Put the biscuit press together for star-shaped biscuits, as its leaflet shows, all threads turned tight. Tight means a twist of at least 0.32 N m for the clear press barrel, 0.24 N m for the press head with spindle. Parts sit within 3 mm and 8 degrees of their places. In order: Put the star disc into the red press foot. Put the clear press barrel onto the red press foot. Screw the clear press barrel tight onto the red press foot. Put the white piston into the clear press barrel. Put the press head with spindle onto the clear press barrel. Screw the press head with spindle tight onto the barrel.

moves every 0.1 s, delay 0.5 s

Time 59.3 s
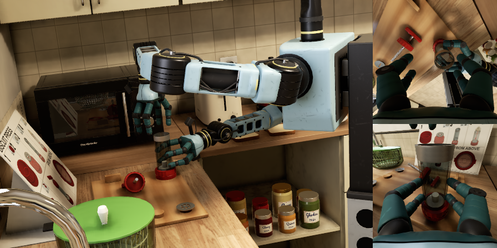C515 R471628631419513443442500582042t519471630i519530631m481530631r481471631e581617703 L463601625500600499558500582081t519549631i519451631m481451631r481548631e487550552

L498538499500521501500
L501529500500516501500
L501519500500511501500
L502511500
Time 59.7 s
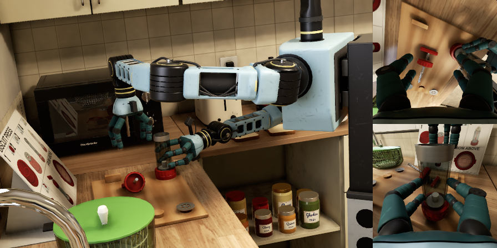C515 R471628631419513443442500582042t519471630i519530631m481530631r481471631e581617703 L447610619501600500584500554081t519549631i519451631m481451631r481548631e486555553

hold
hold
L501499500
hold
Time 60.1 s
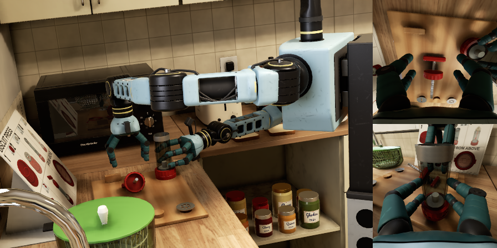C515 R471628631419513443442500582042t519471630i519530631m481530631r481471631e581617703 L445623618500600499595500530081t519549631i519451631m481451631r481548631e485561553

L501500500i500501500m500501500
L501509500t500497500i500507500m500507500r500494500
L501520500t500501500i500501500m500501500r500501500
L501528500t499500500i500499500m500499500r500501500
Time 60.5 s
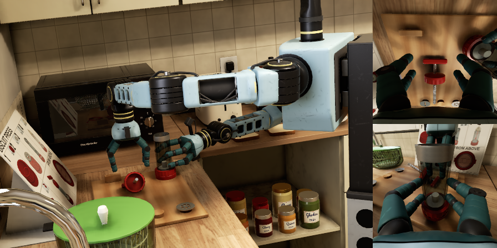C515 R471628631419513443442500582042t519471630i519530631m481530631r481471631e581617703 L445626618500600499597500525081t519549631i519451631m481451631r481548631e485562553

L501532500r500502500
L501528500501500500500
L502522500
L502513500t501500500
hold
L501502500
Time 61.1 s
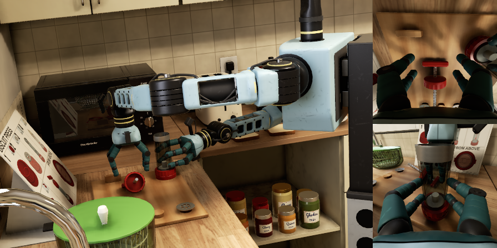C515 R471628631419513443442500582042t519471630i519530631m481530631r481471631e581617703 L445631618500600499597500525079t519549631i519454631m481454631r481547631e485564554

hold
hold
hold
Lm500506501r500494501
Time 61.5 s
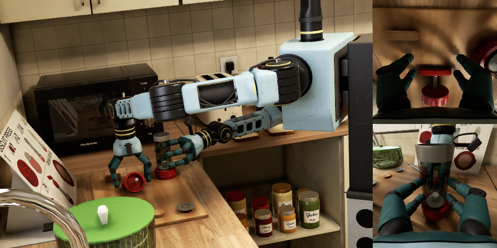C515 R471628631419513443442500582042t519471630i519530631m481530631r481471631e581617703 L445639618500600500597500525080t518548631i519452631m481452631r481548631e485568555

hold
hold
Lm500505500r500496500
Lr500496500
Rt500517495m500471489 Lm500506500r500496500
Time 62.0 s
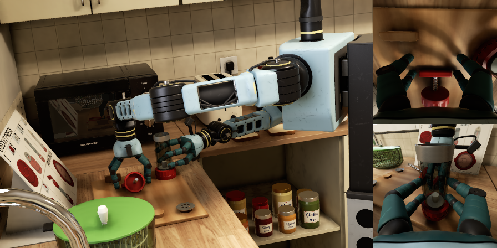C515 R471628631419513443442500582042t519471630i519530631m481530631r481471631e581617703 L445640618500600500597500525080t519548631i519452631m481452631r481548631e485568555

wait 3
L502486500
L502472500e499485499
L502454500
L501442500
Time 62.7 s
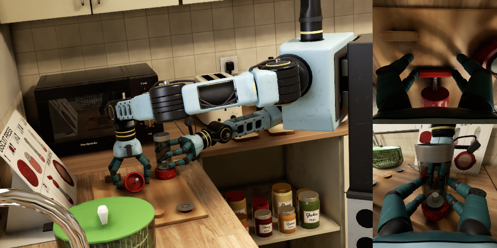C515 R471628631419513443442500582042t519471630i519529631m481529631r481471631e581617703 L445640618500600500597500525080t519548631i519452631m481458632r481543632e485568555

L502433500
L502430500499498500500
L503434501499486500500
L505443502498470501500
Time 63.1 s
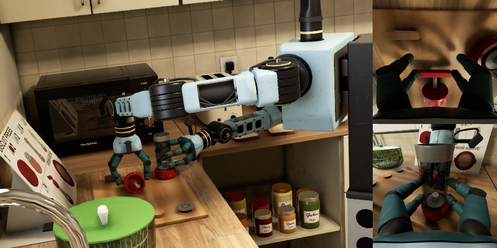C515 R471628631419513443442500581042t519471630i519529631m481529631r481471631e581617703 L445635618500600500597500525080t519548631i519452631m481458632r481543632e485566554

L510452504498456502500
L516459507497448503500
L521463509497445503500
L523465509498443504500
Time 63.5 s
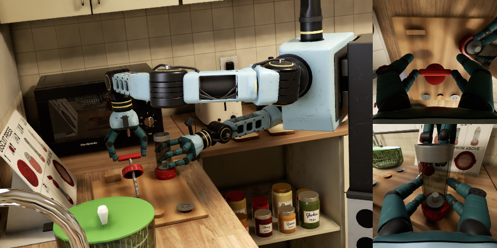C515 R471628631419513443442500581042t519471630i519529631m481529631r481471631e581617703 L445615618499600500596501526080t519548631i519452631m481458632r481543632e485558552

L523465509498443505500e504479508
L524465510499442505500e504478510
L524466510499442505500e505478511
L524466510500442506500
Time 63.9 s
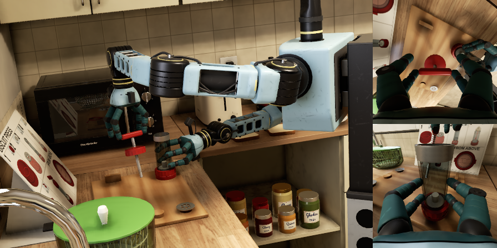C515 R471628631419513443442500581042t519471630i519529631m481529631r481471631e581617703 L448600619498600498575503567080t519548631i519452631m481458632r481543632e486552553

L524466510500443507500
L523466510500443507500
L523467509500445507500
L522469509501448507500e511473513
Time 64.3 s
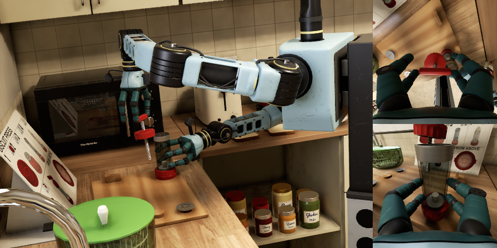C515 R471628631419513443442500582042t519471630i519529631m481529631r481471631e581616703 L454589622495600494520507598080t519548631i519452631m481458632r481543632e487545555

L518475507501457506500e512473511
L514481505501468505500e510479509
L509488503500481503500
hold
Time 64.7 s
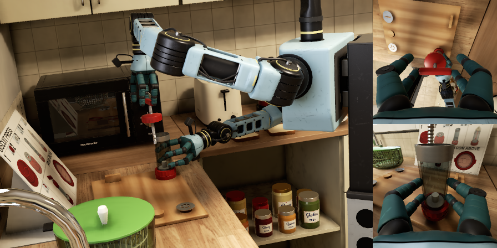C515 R471628631419513443442500582042t519471630i519529631m481529631r481471631e581617703 L462578625492599490458505591080t519548631i519452631m481458632r481543632e489539558

hold
hold
hold
hold
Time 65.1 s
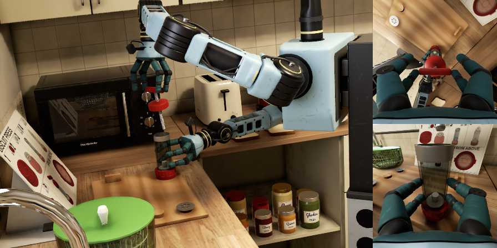C515 R471628631419513443442500582042t519471630i519529631m481529631r481471631e581617703 L467570627491599488422500562080t519548631i519452631m481458632r481543632e493531561

hold
L503509500
L504520499499500501500
L506531498501500503500
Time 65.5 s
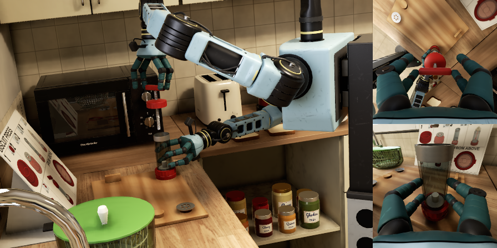C515 R471628631419513443442500582042t519471630i519529631m481529631r481471631e581617703 L467569627490599487419500558080t519548631i519452631m481458632r481543632e494530562

L508536496502499506500
L509536496504500507500
L509534495505500507500
L507528496505500506500
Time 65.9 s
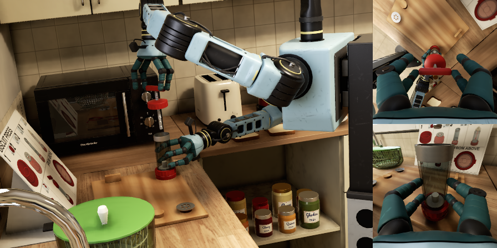C515 R471628631419513443442500582042t519471630i519529631m481529631r481471631e581617703 L468571627490599487419500559080t519548631i519452631m481458632r481543632e493530562

L506522497504500504500
L504516498
L503513500501500501500
L500508501
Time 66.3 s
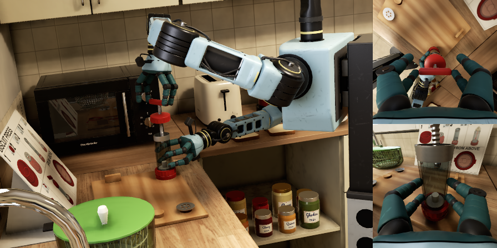C515 R471628631419513443442500581042t519471630i519529631m481529631r481471631e581617703 L469582626485598489419494558080t519548631i519452631m481458632r481543632e492533558

L497505503
L495502504498500497500
L494502505496500494500
L494502505494500491500
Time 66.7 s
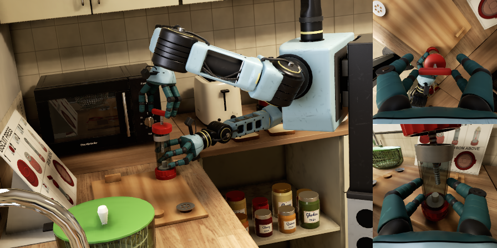C515 R471628631419513443442500582042t519471630i519529631m481529631r481471631e581617703 L471589625480598493419488558080t519548631i519452631m481458632r481543632e491536553

L495502504494500491500
L498501502495500494500
L501501501
hold
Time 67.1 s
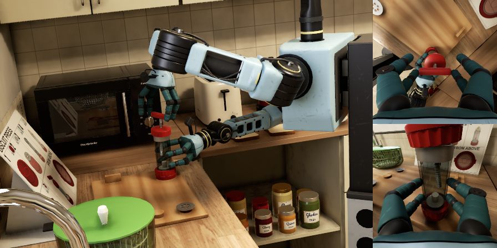C515 R471628631419513443442500582042t519471630i519529631m481529631r481471631e581617703 L469591626481598492419489558080t519548631i519452631m481458632r481543632e490537554

L502500500500500500500
hold
L501499500
hold
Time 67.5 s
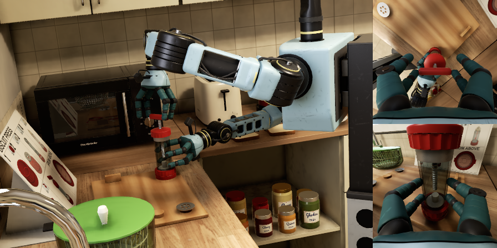C515 R471628631419513443442500582042t519471630i519529631m481529631r481471631e581617703 L468592627490598485419501558080t519548631i519452631m481458632r481543632e489538560

hold
Lt500499500i500503500m500502499r500500499
Lt500494500i500510500m500508499r500493499
Lt500490500i500517500m500516498r500485499
Lt499500500i500498500m500494500r500504500
L502494500503500498500i500493500m500492500
L502485500508500495500m500492499r500505499
L503483502512500493500m500496499r500503499
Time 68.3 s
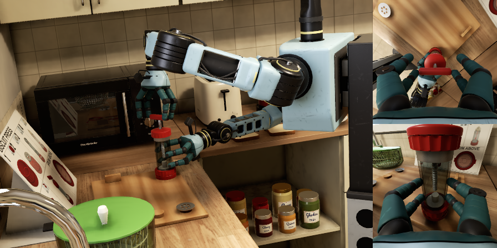C515 R471628631419513443442500582042t519471630i519529631m481529631r481471631e581617703 L468592627490598485419501558080t519548631i519452631m481458632r481544632e489538560

L506488506513500493500m500500499r500500499
L507495507510500494500m500502500r500499500
L506499506
hold
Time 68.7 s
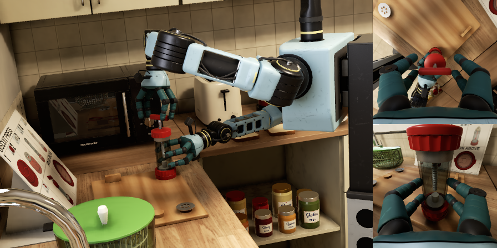C515 R471628631419513443442500582042t519471630i519529631m481529631r481471631e581617703 L468592627491599486419501558071t518545632i519458632m481455632r481545632e489538560

hold
hold
L501500500500485500500t501495499i500505499m500507500r500494500e502494501
L501500501500471500500t501489499i500511499m500513500r500488500
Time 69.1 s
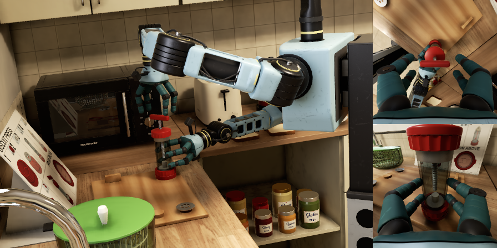C515 R471628631419513443442500582042t519471630i519529631m481529631r481471631e581617703 L469588629498600498419500558077t518546631i519454631m481452631r481547631e489539556

L501500501500459500500t500489500i500511500m500513500r500488500
L502500501500454500500t500488500i500512500m500512500r500488500
L501500500500453500500t500488500i500512500m500512500r500488500
L501499500500452501500t500488500i500512500m500512500r500488500
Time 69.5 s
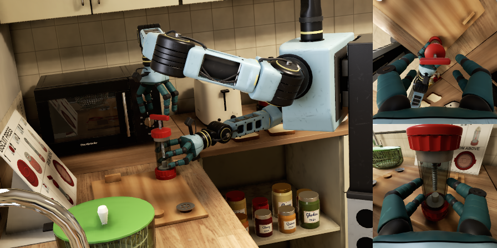C515 R471628631419513443442500582042t519471630i519529631m481529631r481471631e581617703 L470588629500600500419500558077t518546631i519454631m481453631r481546631e489540556

L501499500500452500500t500496500i500505500m500504500r500496500
L502499500500452500500t500491497i500515496m500514496r500485496
L502499500500453500500t500497500i500504500m500504500r500495500
L502499500500453500500t500496499i500507498m500507498r500493498
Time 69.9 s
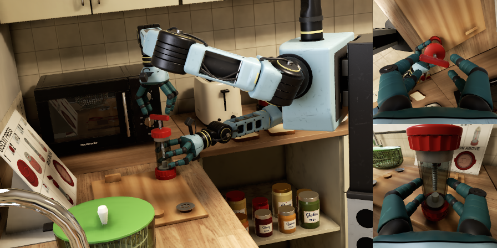C515 R471628631419513443442500582042t519471630i519529631m481529631r481471631e581616703 L470589630500600500403500525053t519534631i519465631m481466631r481535631e490537556

L501500500500453500500t500485495i500522491m500523491r500478491
L501501500500455500500t500495499i500508498m500508498r500492498e503493503
L501505500500467500500t500504502i500494503m500493503r500507503
L502510500
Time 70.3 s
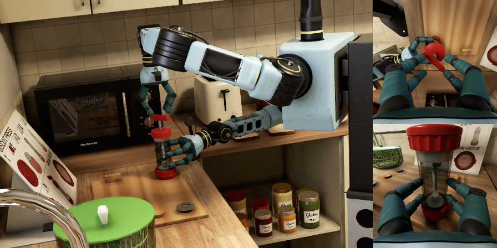C515 R471628631419513443442500582042t519471630i519529631m481529631r481471631e581616703 L470589630500600500404500473031t519523630i519476630m481477630r481524631e491536556

L502514499500494500500
L501515500500504500500
L501511499500523500500
L501507500500543500500
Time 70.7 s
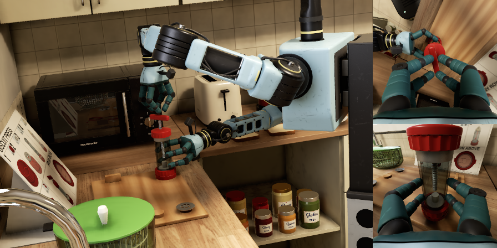C515 R471628631419513443442500582042t519471630i519529631m481529631r481471631e581616703 L470589630500600500430500429003t519512627i519492626m481493626r481507626e491534556

L501503500500560500500m500499500
L502501500500569500500
L502500500500572500500e497508500
L501501500500573501500
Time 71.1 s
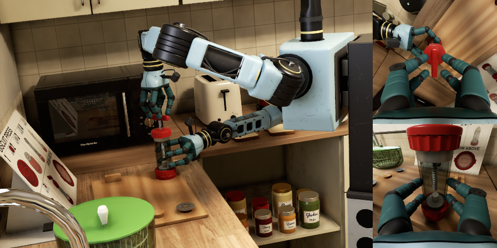C515 R471628631419513443442500582042t519471630i519529631m481529631r481471631e581616703 L470592630500600500441500419024t519520631i519480631m481480631r481520631e491535556

L501500500500574501500
L501500499500574500500
L501500499500574500500
L501501500500574500500r500499499e497507500
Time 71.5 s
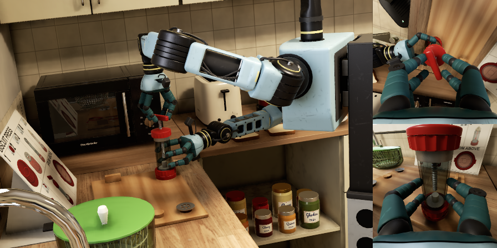C515 R471628631419513443442500582042t519471630i519529631m481529631r481471631e581617703 L470594630500600500408500462026t519521631i519478631m481479631r481521631e490538556

L501500500500574500500i500502499
L502500500500574500500r500498499
L502500500500574500500
L501500500501574500500i500502500
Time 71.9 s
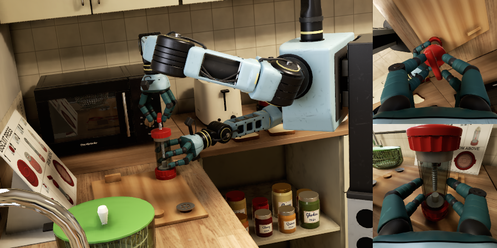C515 R471628631419513443442500582042t519471630i519529631m481529631r481471631e581617703 L470594630500600500409500541026t519521631i519478631m481479631r481522631e489540556

L501500500501574500500r500497500e498507501
L501500500501574500500i500503500
L501500500500574501500
L501500500500574501500
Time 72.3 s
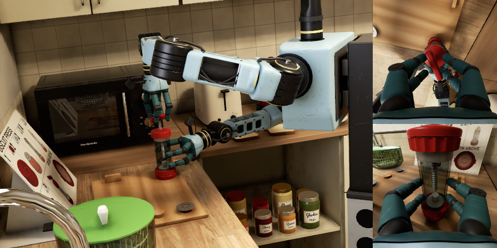C515 R471628631419513443442500582042t519471630i519529631m481529631r481471631e581616703 L470595630500600500467500594026t519521631i519478631m481479631r481522631e488543556

L501500499500574500500r500497499
L501500499500574500500e499504500
L501500500500574500500
L501500500500574500500r500496499
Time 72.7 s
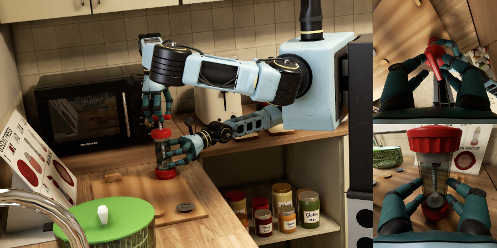C515 R471628631419513443442500582042t519471630i519529631m481529631r481471631e581617703 L470595630500600500546500589026t519521631i519479631m481479631r481522631e487545555

L502500500500574500500
L501500500500574500500
L501500500500574500500
L501499500500569500500e499503502
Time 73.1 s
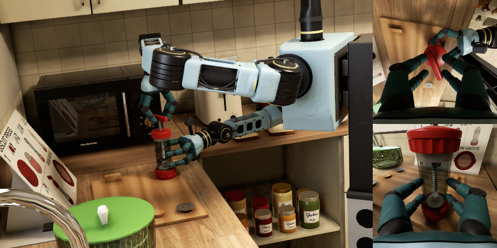C515 R471628631419513443442500582042t519471630i519529631m481529631r481471631e581617703 L470595630500600500596500527025t519521631i519479631m481479631r481522631e487547555

L501495500500546500500i500502499
L502489500500520500500
L502485500500498500500
L502483500500483500500r500497500
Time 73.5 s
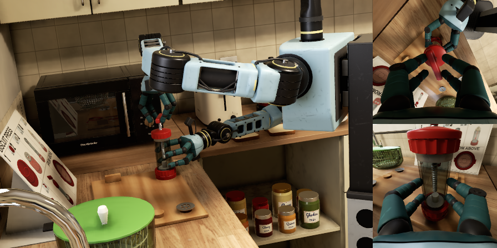C515 R471628631419513443442500582042t519471630i519529631m481529631r481471631e581617703 L470595630500600500586500449025t519521631i519479631m481479631r481521631e486549555

L502487500500466500500i500501499
L501491500500451500500i500499500r500501500
L501496500500440500500
L501498500500435500500r500502500e502493501
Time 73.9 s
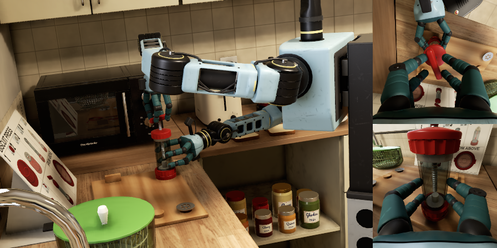C515 R471628631419513443442500582042t519471630i519529631m481529631r481471631e581617703 L470594630500600500543500410025t519521631i519479631m481479631r481521631e486549556

L501499500500433500500r500502500
L502499500500433500500
L502499500500433500500
L502500500500433500500
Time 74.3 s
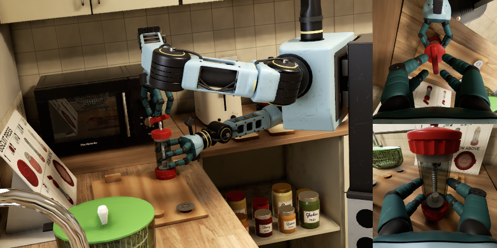C515 R471628631419513443442500582042t519471630i519529631m481529631r481471631e581616703 L470590630500600500568500426024t519521631i519480630m481479631r481518631e487547556

L501499500500432500500e502493501
L501499500500432500500
L501499500500432500500
L502499500500432500500
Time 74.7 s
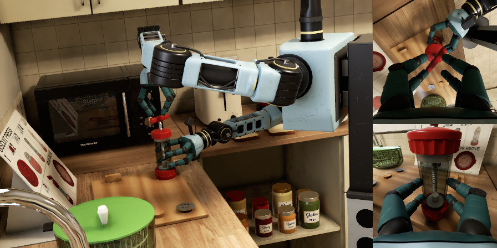C515 R471628631419513443442500582042t519471630i519529631m481529631r481471631e581617703 L470589630500600500599500490025t519521631i519479631m481479631r481521631e487545556

L502500500500432500500
L502500500500433500500e502492501
L502499500500433500500
L501499500500433500500
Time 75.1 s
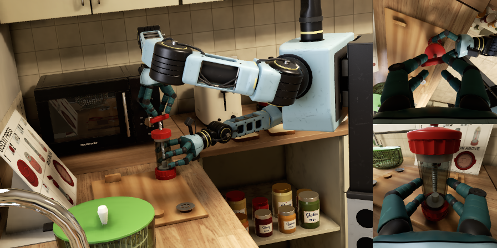C515 R471628631419513443442500582042t519471630i519529631m481529631r481471631e581617703 L470590630500600500580500560025t519521631i519479631m481479631r481521631e488544556

L501499500500432500500
L501499500500436500500
L502499500500453500500
L502500499499473500500
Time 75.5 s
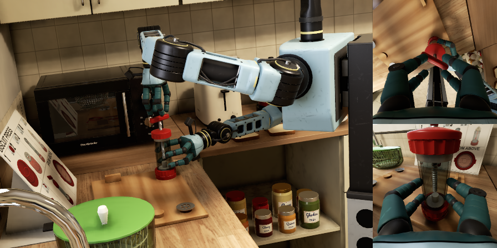C515 R471628631419513443442500582042t519471630i519529631m481529631r481471631e581617703 L470590630500600501517499598025t519521631i519479631m481479631r481521631e488542556

hold
hold
L501499500
hold
